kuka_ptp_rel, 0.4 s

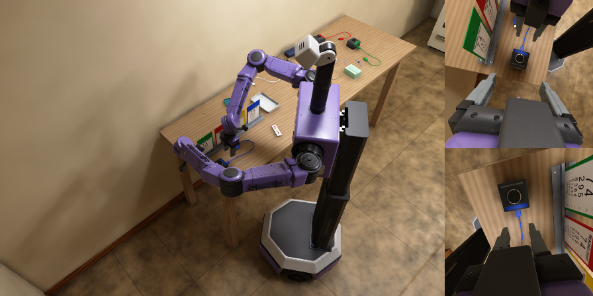R joints 99 25 62 106 -72 -71 50, 442 -42 100, 5 6 -100, 77 -64 0, 42. L joints 95 29 71 74 -25 -87 -65, 537 82 171, -28 -40 -87, -82 57 1, 94. Torso joints 808. Base. Camera 149 1069 1523, 18 -61 -77, -98 -20 -7

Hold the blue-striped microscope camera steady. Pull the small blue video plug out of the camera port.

R: PTP_REL {A1 -3.39, A2 -1.62, A3 -0.03, A4 -3.23, A5 -2.40, A6 1.09, A7 -0.70}
L: PTP_REL {A1 -8.33, A2 -4.70, A3 -0.47, A4 -3.43, A5 -5.48, A6 7.02, A7 -5.63}
